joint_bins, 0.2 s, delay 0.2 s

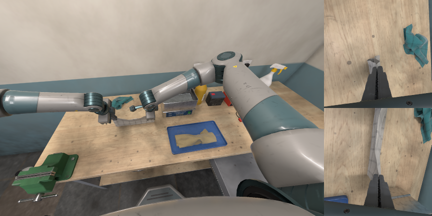R joints 91 14 -112 111 58 -74 16, 592 2 1009, 41 0 -91, 91 0 41, 3. L joints 93 47 -115 121 -123 66 -5, 592 237 1010, 36 0 -93, 93 0 36, 2. Torso joints 858. Base. Head -8 48. Camera 134 -9 1581, 66 -9 -75, -14 -99 0

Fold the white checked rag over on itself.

122 126 123 135 112 120 141 5 119 130 126 136 109 132 140 5 128 128 128 128 128 128
